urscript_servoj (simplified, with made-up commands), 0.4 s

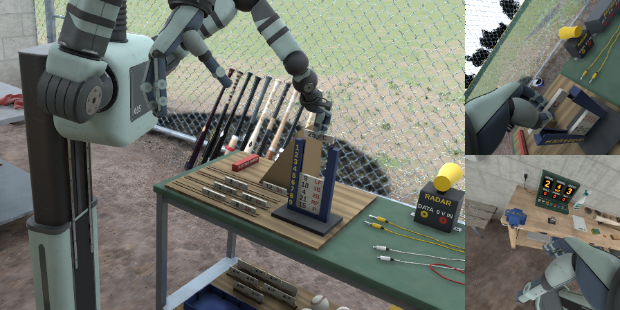R joints 170 -14 -36 99 15 -68 101, 398 -426 600, 48 -6 -88, -70 -63 -33, 81, tips 13 -10 103, 18 89 104, 3 90 105, -11 90 102. L joints 135 14 4 100 41 -6 38, 532 384 303, 1 -1 -100, -46 -89 0, 4, tips 13 -30 104, 18 -46 105, 3 -46 105, -10 -44 102. Torso joints 821. Base. Camera 599 -1021 766, -22 90 -37, 96 26 7
right: servoj([2.9683, -0.2392, -0.6252, 1.7243, 0.2599, -1.1869, 1.7617])
right: rq_move(0)
right: set_thumb([0.013, -0.010, 0.103])
right: set_index([0.018, 0.089, 0.104])
right: set_middle([0.003, 0.090, 0.105])
right: set_ring([-0.011, 0.090, 0.102])
left: servoj([2.3635, 0.2403, 0.0628, 1.7524, 0.7102, -0.0989, 0.6660])
left: rq_move(243)
left: set_thumb([0.013, -0.030, 0.104])
left: set_index([0.018, -0.046, 0.105])
left: set_middle([0.003, -0.046, 0.105])
left: set_ring([-0.010, -0.044, 0.102])
set_torso([0.821])
set_base([0.000, 0.000, 0.0000])

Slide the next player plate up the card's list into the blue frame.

left: servoj([2.3643, 0.2527, 0.0572, 1.7555, 0.6890, -0.0951, 0.6349])
left: rq_move(255)
left: set_thumb([0.014, -0.041, 0.101])
left: set_index([0.018, -0.041, 0.103])
left: set_middle([0.003, -0.044, 0.104])
left: set_ring([-0.010, -0.043, 0.101])
set_base([0.000, 0.000, -0.0001])
